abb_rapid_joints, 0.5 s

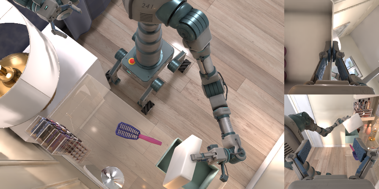R joints 42 19 2 123 -63 89 -12, 339 -93 518, -20 98 -7, 98 19 -10, 96. L joints 9 36 49 69 -46 92 -4, 406 571 331, 64 -64 43, -50 8 86, 2. Torso joints 381. Camera 547 429 1531, -17 -15 -98, -65 76 0
T_ROB_R: MoveAbsJ [42.1,19.2,2.4,123.4,-62.8,88.8,-12.4], vmax, fine, tool0;
T_ROB_R: g_MoveTo 96.0;
T_ROB_L: MoveAbsJ [8.9,35.9,48.6,68.8,-46.4,92.1,-4.1], vmax, fine, tool0;
T_ROB_L: g_MoveTo 2.3;
Set_torso [381.3];

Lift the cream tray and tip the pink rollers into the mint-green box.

T_ROB_L: MoveAbsJ [14.3,34.7,50.7,52.2,-36.8,95.4,-0.4], vmax, fine, tool0;
T_ROB_L: g_MoveTo 0.3;
